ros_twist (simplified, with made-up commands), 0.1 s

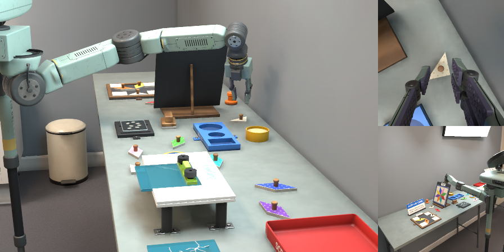R 909 232 98, 10 41 -91, 97 -25 0, 34. Base. Camera 858 -1690 589, -6 95 -30, 100 7 1

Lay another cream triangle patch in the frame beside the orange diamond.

twist: {linear: {x: 0.010, y: 0.001, z: -0.058}, angular: {x: 0.00, y: 0.00, z: 0.00}}
gripper: {position: 0.034}
cmd_vel: {linear: {x: 0.000, y: 0.000}, angular: {z: 0.00}}
